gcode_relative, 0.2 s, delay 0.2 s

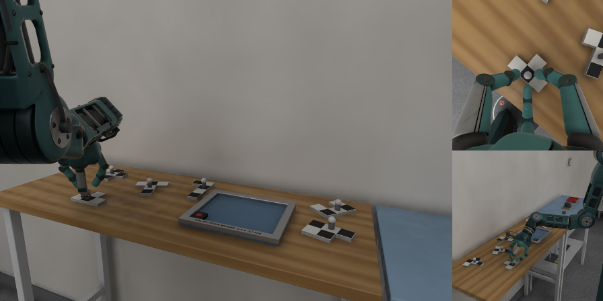R 307 371 49, 20 37 -91, 55 -81 -21, 29, tips 0 -23 152, 20 11 153, -20 11 153. Camera 22 -394 328, 71 67 -24, 69 -72 1

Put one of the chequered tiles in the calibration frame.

G91 G1 X0.4 Y0.5 Z-2.2
